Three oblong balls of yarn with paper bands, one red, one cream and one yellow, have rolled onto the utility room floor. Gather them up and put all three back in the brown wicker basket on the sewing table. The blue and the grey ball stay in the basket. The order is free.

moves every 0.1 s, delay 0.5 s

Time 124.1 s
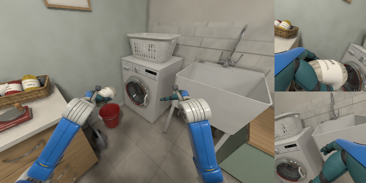C535 R545582357454553571584500555096t515488623i521606624m504606625e572626271 L454582356546553571584500446058t515493624i521421625m504421626e408616272 E500534

R501476499e500477500 L500476499e500477500
R501476499e500477500 L500476499e500477499
R500475499e500476500 L500474498e500477500
R500475499e500476500 L500474498e500476500
R500476499e500476499 L500475499e500477499
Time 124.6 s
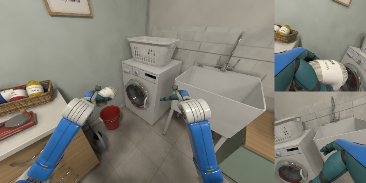C535 R545582357454553571584500555096t515488623i521606624m504606625e572626271 L454582356546553571584500446058t515493624i521421625m504421626e408616272 E500534

R500480499e501479495 L500480499e499478496
R500485499e501483495 L501485499e499483495
R501490498e501490497 L501490499e499490497
L500495499
R500497499
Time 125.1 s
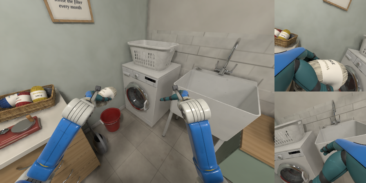C535 R545582357454553571584500555096t515488623i521606624m504606625e572626271 L454582356546553571584500446058t515493624i521421625m504421626e408616272 E500534

R500498500
hold
hold
hold
hold
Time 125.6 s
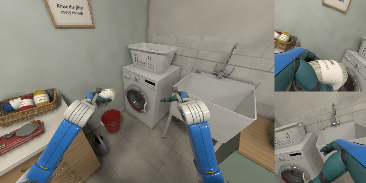C535 R545584357454553571584500555096t515488623i521606624m504606625e573628270 L454584356546553571584500446058t515493624i521421625m504421626e407618271 E500534

B502501505
B507504515
B513509528
B520513540
B525517551
B529520561
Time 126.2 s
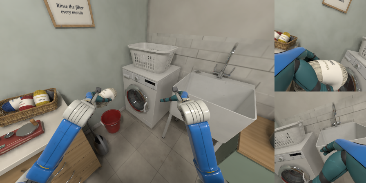C535 R545584357454553571584500555096t515488623i521606624m504606625e572628270 L454584356546553571584500446058t515493624i521421625m503421626e407618271 E500534

B532523569
B536525576
B537526579
B537527581
B538528582
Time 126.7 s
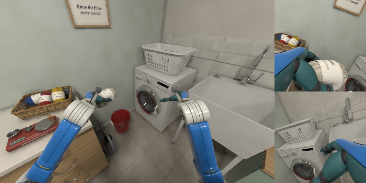C535 R545584357453553571584500555096t515488623i521606624m504606625e572628270 L454584356546553571584500446058t515493624i521421625m503421626e406618271 E500534

B537527580
B534524574
B532522569
B528519560
B523516549
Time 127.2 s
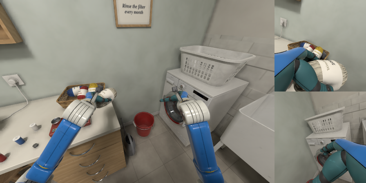C535 R545584357453553571584500555096t515488623i521606624m504606625e572628270 L454584356546553571584500446058t515493624i521421625m503421626e407618271 E500534

B518512538
B512508525
B506504513
hold
hold
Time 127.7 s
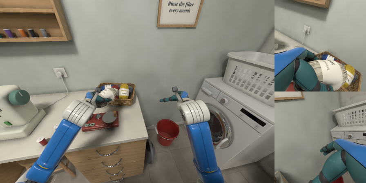C535 R545584357454553571584500555096t515488623i521606624m504606625e573628269 L454584356546553571584500446058t515493624i521421625m503421626e408618270 E500534

hold
hold
hold
hold
hold
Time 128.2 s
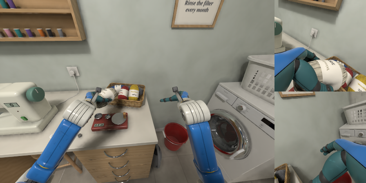C535 R546584357454553571584500555096t515488623i521606624m504606625e573628270 L455584356546553571584500446058t515493624i521421625m503421626e408618271 E500534

hold
hold
hold
hold
hold
hold
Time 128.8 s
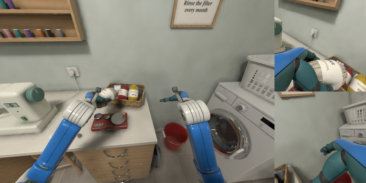C535 R545584357454553571584500555096t515488623i521606624m504606625e573628270 L454584356546553571584500446058t515493624i521421625m503421626e407618271 E500534

hold
hold
hold
hold
hold
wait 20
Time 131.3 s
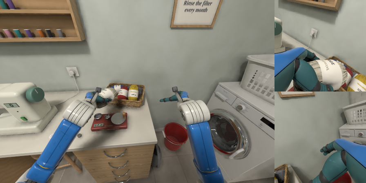C535 R545584357454553571584500555096t515488623i521606624m504606625e573628270 L454584356546553571584500446058t515493624i521421625m504421626e407618271 E500534

hold
hold
hold
hold
hold
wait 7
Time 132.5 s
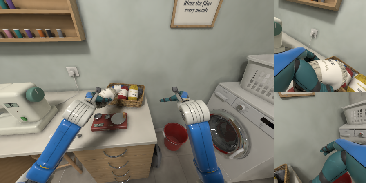C535 R545584357454553571584500555096t515488623i521606624m504606625e573628270 L454584356546553571584500446058t515493624i521421625m504421626e407618271 E500534

hold
hold
hold
hold
hold
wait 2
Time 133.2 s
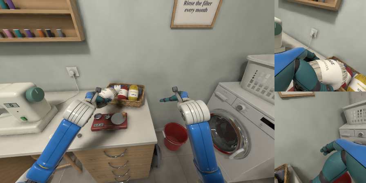C535 R545584357454553571584500555096t515488623i521606624m504606625e573628270 L454584356546553571584500446058t515493624i521421625m504421626e407618271 E500534

hold
hold
L499499510500498500500
L498500523499495501500
L497501538498492501500
L497502546497491501500e515487530
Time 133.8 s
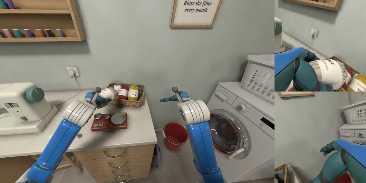C535 R545584357454553571584500555096t515488623i521606624m504606625e573628270 L454584356546553571584500446058t515493624i521420625m504421626e407618271 E500534

L496502551497490501500e516483532
L495501554498489501500e518481533
L495502555498488501500e521480533
L496503555498489501500e523479532
L496505554498489502500e524477531
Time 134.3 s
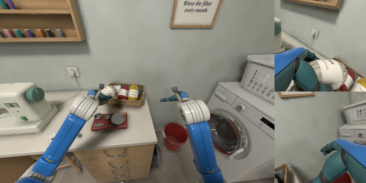C535 R545584357454553571584500555096t515488623i521606624m504606625e573628270 L453585367541555573588500452058t515493624i521421625m504421626e412615279 E500534

L496508553498489502500e525476529
L496515551498490501500e526476526
L497522548498491501500e527478522
L498533535499494501500e521489512
L500541521e514501503
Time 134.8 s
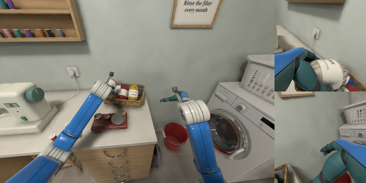C535 R545584357454553571584500555096t515488623i521606624m504606625e573628270 L450587393526559576595499468058t515493624i521421625m504421626e422605294 E500534

L500543509e507509496
L499537502
L499530496
L499525495
L500515496t500493501i500501501m501500500
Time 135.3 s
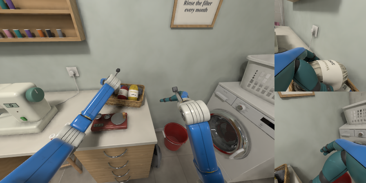C535 R545584357454553571584500555096t515488623i521606624m504606625e572628269 L448599415514562577598500482058t515493624i521420625m504421626e432598302 E500534

Lt500503501i500490501m500490500
Lt500509500i500484500m500484499
Lt500508500i500486499m500486499
Lt500506499i500490499m500489499
Lt500504499i500495499m500496499
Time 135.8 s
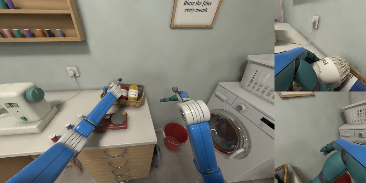C535 R545584357454553571584500555096t515488623i521606624m504606625e573628270 L448615416514561578598501482058t515493624i521421625m504421626e433603299 E500534

Li501500500m500499500
Li500502500
hold
hold
hold
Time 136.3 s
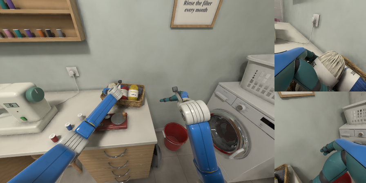C535 R545584357454553571584500555096t515488623i521606624m504606625e573628270 L448616416514562577598500482087t515504625i521401625m504402625e433603299 E500534

Lt499501500
L499499499
Lt499500500
hold
L499499499
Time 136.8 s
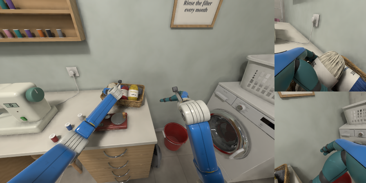C535 R545584357454553571584500555096t515488623i521606624m504606625e573628270 L448616416514562577598500482087t515505624i521402625m504403626e433603299 E500534

hold
Lm500498499
hold
L499494497t501500500
L498483492t501500500
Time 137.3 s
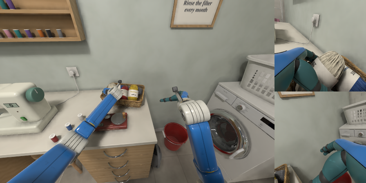C535 R545584357454553571584500555096t515488623i521606624m504606625e572628270 L448616416514562577598500482086t515504624i521402625m504403626e432604299 E500534

L496470485t500499500m500497500
L496459479t499500500
L496453475m500501500e486496499
L497450471500501500500e484495499
L498453465501503499500t500508499i500494500m500493501e483499496
L501461457502506499500e482507489
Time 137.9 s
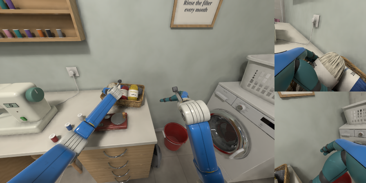C535 R545584357454553571584500555096t515488623i521606624m504606625e572628269 L447612414514562577598501482087t515504624i521402625m504402625e431604298 E500534

L504472450502509499500t501506499i500494499m500493500e480513482
L507482445503512499500e478518475
L509490443503513499500e478521470
L510495443503514499500e479521467
L509496445503514499500e481519466
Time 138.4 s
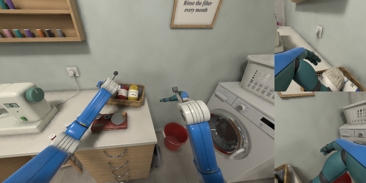C535 R545584357454553571584500555096t515488623i521606624m504606625e573628270 L446591401516561578598500479096t514509624i521398625m504398626e423604296 E500534

L509497447503514498500e482518466
L509497453503512498500e485514471
L507497463502510499500
L505498475501506500500
L503499488500503500500
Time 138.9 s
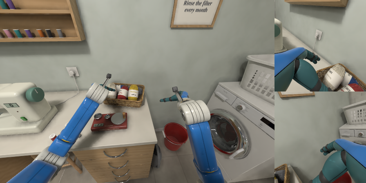C535 R545584357453553571583500555096t515488623i521606624m504606625e573628270 L450585375532557576592500461096t515512623i521394624m504393625e413614282 E500534

L502499496
hold
hold
hold
hold
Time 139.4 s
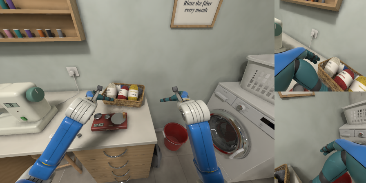C535 R545583357454553571584500555096t515488623i521606624m504606625e573628270 L454584357545553572585501447096t515512623i521394624m504393625e408618272 E500534

hold
hold
hold
hold
hold
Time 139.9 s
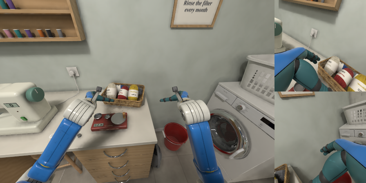C535 R545584357454553571584500555096t515488623i521606624m504606625e573628270 L454584357545553571584500446096t515512623i521394624m504393625e408618272 E500534

hold
hold
hold
hold
hold
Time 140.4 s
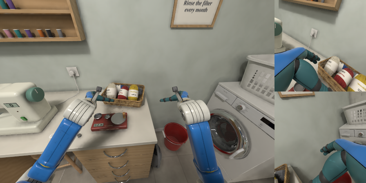C535 R545584357454553571584500555096t515488623i521606624m504606625e573628270 L454584357545553571584500446096t515512623i521394624m504393625e408618272 E500534

hold
hold
hold
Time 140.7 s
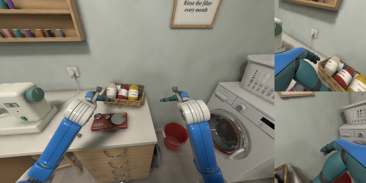C535 R545584357454553571584500555096t515488623i521606624m504606625e573628270 L454584357545553571584500446096t515512623i521394624m504393625e408618272 E500534

hold
hold
hold
hold
hold
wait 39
done
